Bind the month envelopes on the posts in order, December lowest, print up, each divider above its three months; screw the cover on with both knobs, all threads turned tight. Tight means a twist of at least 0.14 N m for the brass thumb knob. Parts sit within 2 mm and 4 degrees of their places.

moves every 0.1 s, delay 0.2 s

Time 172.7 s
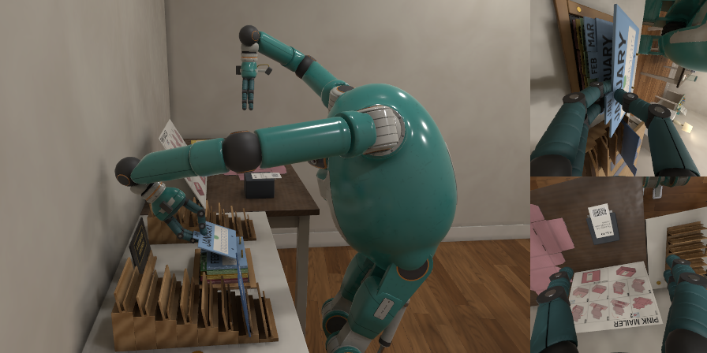C516 R485551665500600501498501400126t500425646i512574647m488574647e539521707 L461615518571570509569428509000t500502643i512488649m488488649e488556491

L507499501500499498500e502498494
L509502501500499498500
L509501501
L507500501
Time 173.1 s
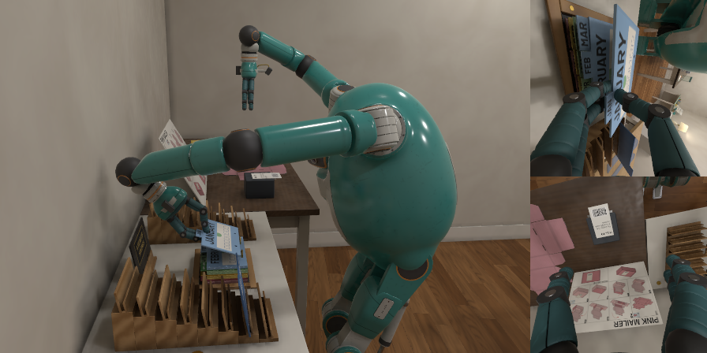C516 R485551665501600501498501400126t500425646i512574647m488574647e539521707 L463614518573567510567426510000t500502643i512488649m488488649e489555491

L506502501500499499500
L503504500
L501506500
L500507500
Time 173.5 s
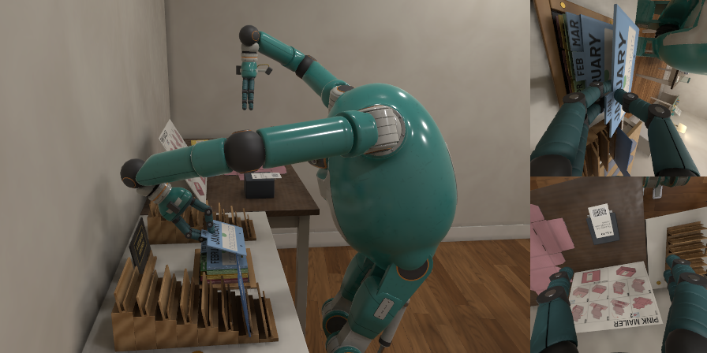C516 R485551665500600501498501400126t500425646i512574647m488574647e539521707 L466615519574567511566426511000t500502643i512488649m488488649e490554487

L500508500
L500508500
L499508500
L499505500
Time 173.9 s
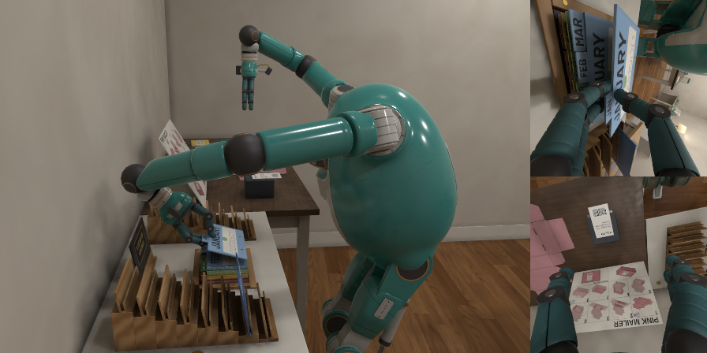C516 R485551665500600501498501400126t500425646i512574647m488574647e539521707 L466618519574567511566425510000t500502643i512488649m488488649e490556487

L500502500
hold
hold
hold
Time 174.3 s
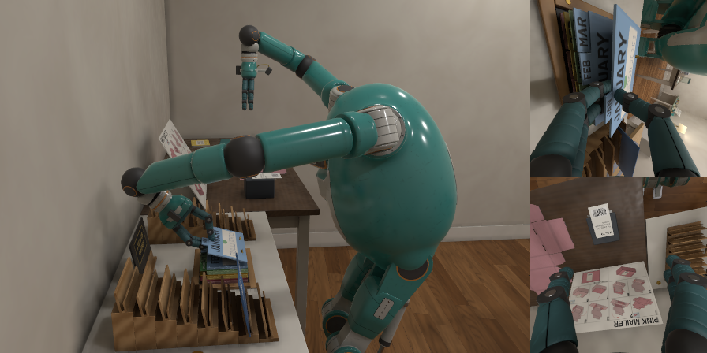C516 R485551665500600501498501400126t500425646i512574647m488574647e539521707 L466620519574567511566425510000t500502643i512488649m488488649e490558488

L500502500
L500504500
hold
hold
hold
